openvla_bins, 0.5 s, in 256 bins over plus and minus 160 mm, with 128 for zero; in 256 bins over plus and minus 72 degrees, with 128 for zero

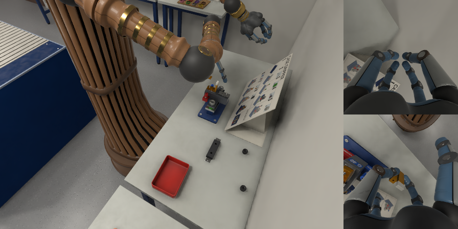R 185 -232 1126, 1 63 78, 50 -67 54, 14, tips 0 -17 178, 119 0 176, 0 17 178, -123 0 175. L 532 -437 1135, 79 44 42, 32 -89 34, 19, tips 0 19 179, 20 0 179, 0 -19 179, -19 0 179. Base. Camera 845, 0 -63 -78

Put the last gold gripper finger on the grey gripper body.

145 114 41 128 129 127 0 128 128 128 127 128 128 128 128 128 132 128 130 128 128 128 128 128 128 25 128 128 128 128 128 128 128 128 128 128 128 128 128 128 128
